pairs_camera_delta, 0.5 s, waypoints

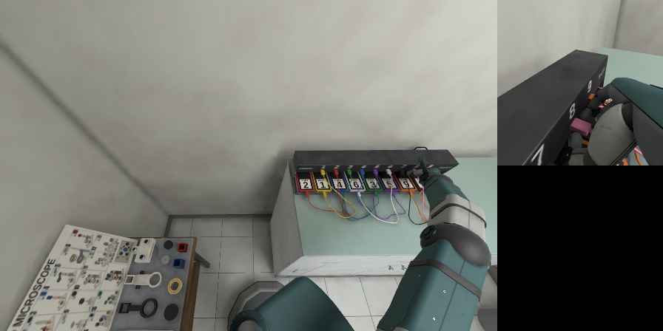R 752 28 854, -6 -6 100, 99 -9 6, 11, tips 18 29 106, 18 64 107, 7 45 62. Base. Head 60 55. Camera 784, 0 -57 -82

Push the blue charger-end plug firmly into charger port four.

position x=+0 y=+2 z=-15 rotation rx=-0.1 ry=+0.3 rz=+0.4 grip=+1 thumb thumb_x=+0 thumb_y=-1 thumb_z=+0 index index_x=-1 index_y=+2 index_z=+1 middle middle_x=+0 middle_y=-1 middle_z=+9 | base forward=+0 left=+0 turn_left=-0.1
